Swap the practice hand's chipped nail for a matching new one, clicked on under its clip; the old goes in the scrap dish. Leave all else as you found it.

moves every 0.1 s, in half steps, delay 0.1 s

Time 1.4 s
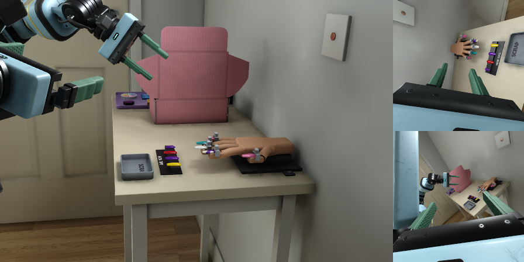C519 R455527388527507596592529472110e450586291 L484547492577563490439578513051e378524540

L552526461559544521500
L551528462561544523491
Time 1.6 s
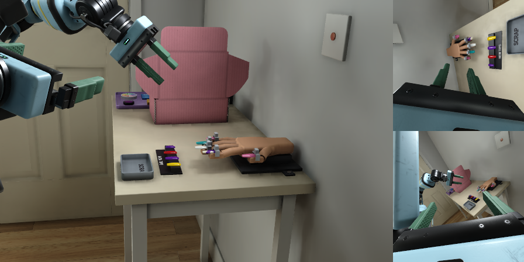C519 R455527388527507596592529472110e450586291 L490550487571570493437567539042e386513533

L549528461558548523500
L549526461552552523491
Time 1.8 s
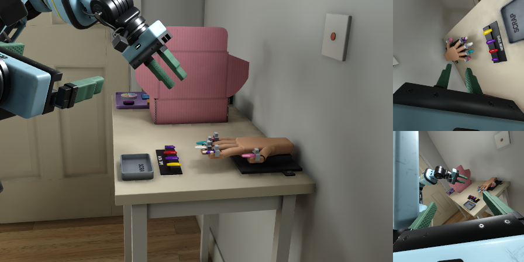C519 R455527388527507596592529472110e450586291 L495553483563577498441550564033e395506526

L549526464549554526500e591488450
L548528465548556527494e599518463
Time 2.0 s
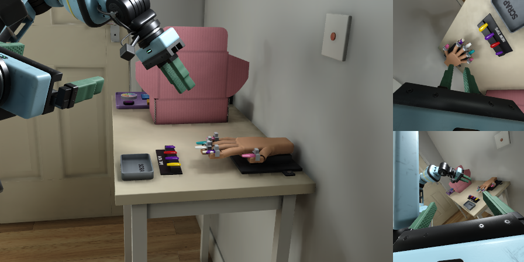C519 R455527388527507596592529472110e450586291 L501556479555584501452531582024e405505520

L544534470541552526500e594536472
L539540478536546522500e582542475
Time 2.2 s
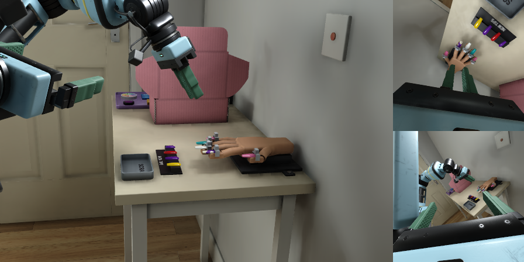C519 R455527388527507596592529472110e450586291 L506560475546589504468512594018e416508516

L533546487525530514500e563544484
L528558493e542538492
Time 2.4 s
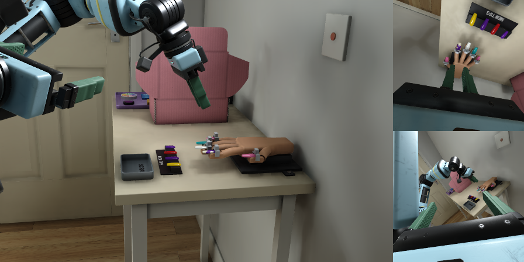C519 R455527388527507596592529472110e450586291 L509565473541591508479501598018e423513514

L523558499e524526497
L516548501e516520501
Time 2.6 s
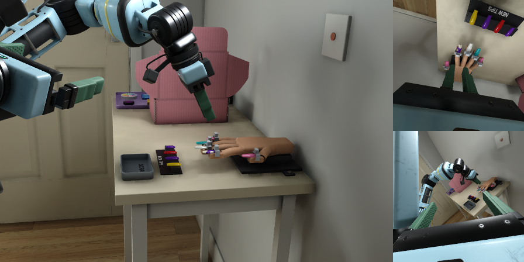C519 R455527388527507596592529472110e450586291 L512572473541591508480500598018e426516514

L508528500
L503512500
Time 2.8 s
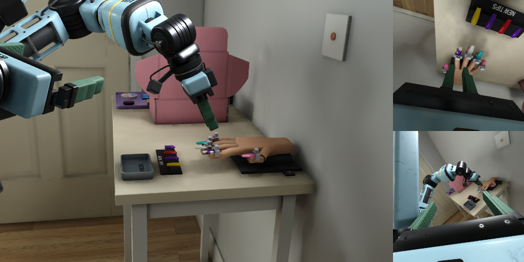C519 R455527388527507596592529472110e450586291 L513575473541591508480500598018e428518514

L500502500
hold
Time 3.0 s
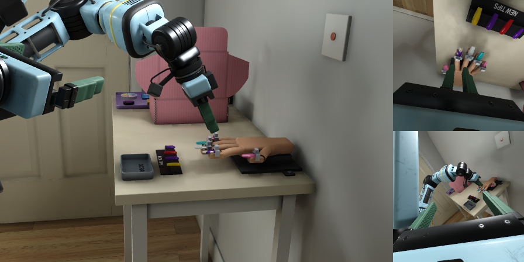C519 R455527388527507596592529472110e450586291 L513576473541591508480500598018e428518514

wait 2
L500500500500502500500
hold
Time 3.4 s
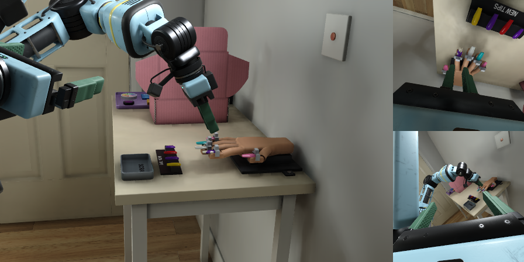C519 R455527388527507596592529472110e450586291 L513576473541591508480500598018e428518514

L500500500500500500500
hold
hold
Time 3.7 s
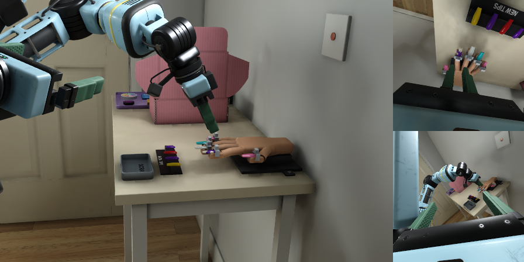C519 R455527388527507596592529472110e450586291 L513576473541591508480500598018e428518514

L503508500
L511520499e513524504
L517532499500502500500e519536506
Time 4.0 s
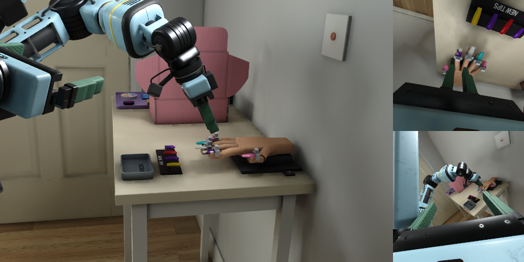C519 R455527388527507596592529472110e450586291 L514577473542591508480500598018e429520514

L518538501
L514536499
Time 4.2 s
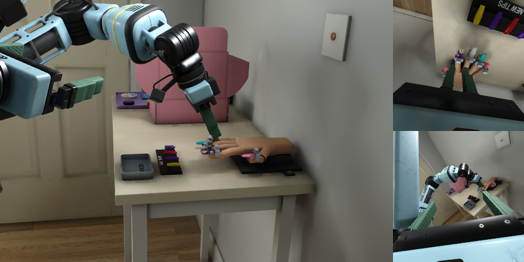C519 R455527388527507596592529472110e450586291 L516581473541591508481500598018e431523514

L507536498
L503526500
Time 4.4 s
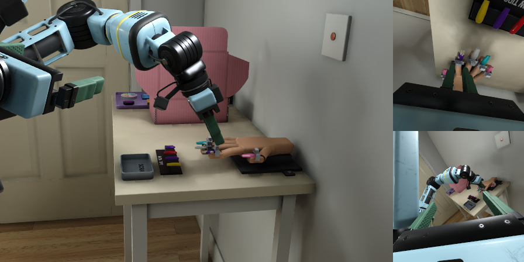C519 R455527388527507596592529472110e450586291 L517585473541591508481500598018e432525514

hold
hold
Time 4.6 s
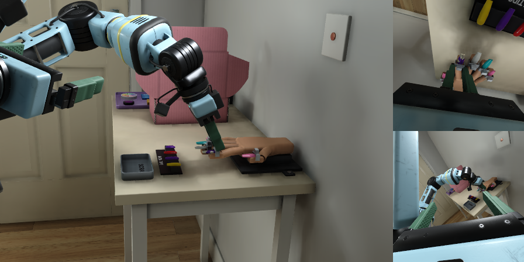C519 R455527388527507596592529472110e450586291 L517586473542590508481500598018e432525514

L500508500500500500482
hold
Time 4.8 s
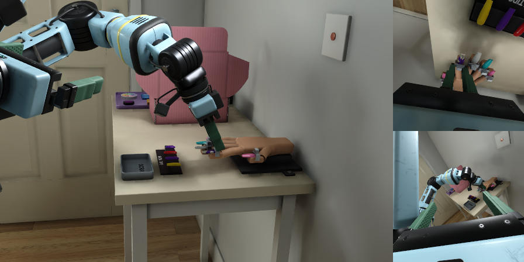C519 R455527388527507596592529472110e450586291 L517586473542590508481500598018e432525514

hold
hold
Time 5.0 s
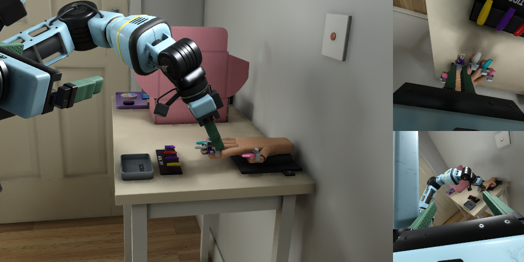C519 R455527388527507596592529472110e450586291 L517586473542590508481500598011e432525514

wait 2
L500500500
L500488500
L500478500
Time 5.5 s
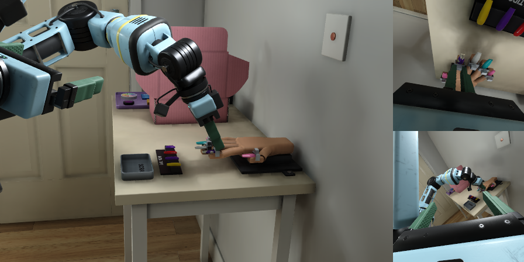C519 R455527388527507596592529472110e450586291 L517586473542590508482500598011e432524514

L500466500500500500500
L497466500
